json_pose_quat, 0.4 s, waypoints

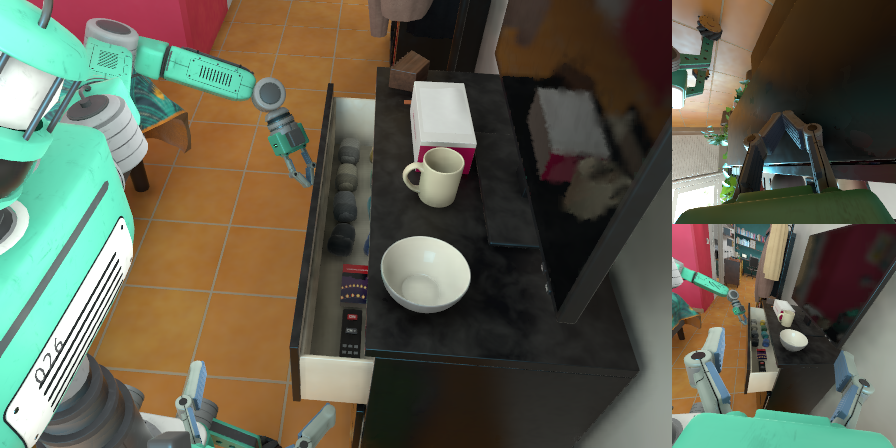R 375 -98 532, 19 98 -9, 98 -18 4, 116. L 279 595 153, 50 -45 -74, 66 75 0, 0. Base. Camera 469 -336 1039, -9 67 -73, 99 16 3
{"right": {"position": [0.375, -0.098, 0.532], "rotation": [0.418, -0.559, -0.484, -0.527], "gripper": 0.116}, "left": {"position": [0.279, 0.595, 0.153], "rotation": [0.337, 0.332, 0.872, -0.127], "gripper": 0.000}, "base": [0.000, 0.000, 0.000]}

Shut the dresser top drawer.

{"right": {"position": [0.377, -0.098, 0.531], "rotation": [0.419, -0.559, -0.484, -0.527]}, "left": {"position": [0.362, 0.600, 0.154], "rotation": [0.359, 0.263, 0.890, -0.101]}}
